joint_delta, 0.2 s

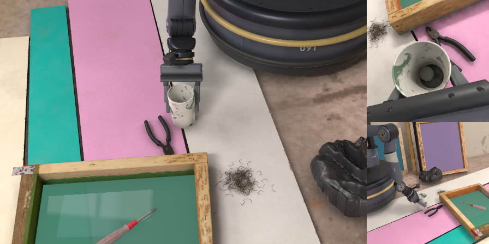R joints -43 95 76 -52 -34 -170, 349 409 66, 4 64 -77, 100 -5 0, 67. Torso joints 23. Camera 269 1363 1116, 6 -65 -76, -100 0 -7

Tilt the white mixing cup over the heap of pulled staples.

R494464532497503505494
